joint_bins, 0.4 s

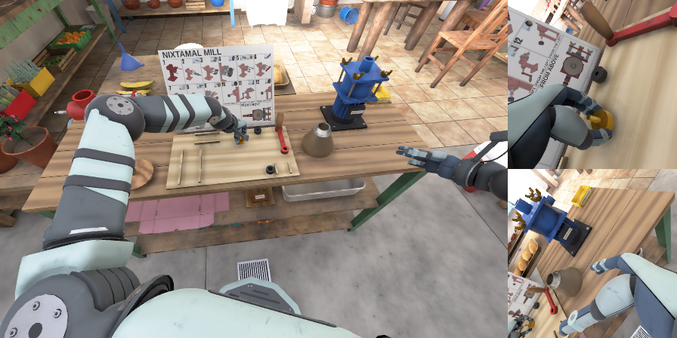R joints 145 67 13 101 2 -20 34, 559 -301 192, 31 94 -16, 68 -34 -65, 81, tips 13 -11 103, 19 85 106, 5 89 105, -8 34 56. L joints 103 27 49 72 31 3 -48, 656 195 25, 0 1 -100, -99 17 1, 24, tips 12 -19 105, 20 -56 106, 5 -56 105, -9 -35 47. Torso joints 684. Base. Camera 125 15 606, 56 13 -82, 23 -97 0

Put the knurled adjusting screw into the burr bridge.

144 121 131 163 148 129 158 215 128 136 129 128 119 129 128 120 128 128 128 128 151 151 137 164 130 124 140 32 128 128 128 128 128 128 128 128 128 128 128 128 128 128 128 128
